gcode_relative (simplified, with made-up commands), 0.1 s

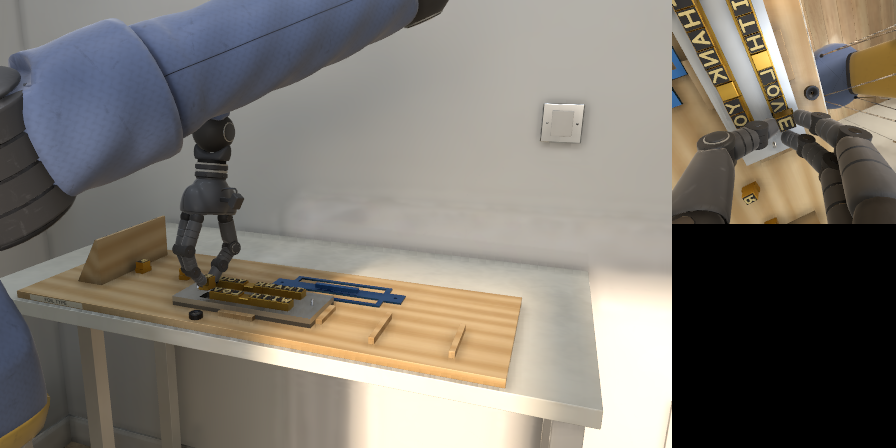R 598 -48 74, -19 -2 -98, -94 30 17, 9, tips 0 -18 176, 15 20 178, -15 7 177. Base. Camera -232 -723 447, 87 42 -26, 44 -90 1

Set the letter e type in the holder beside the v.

G91 G1 X-0.3 Y-0.1 Z-3.3 A0.0 B0.0 C0.0 S0.0
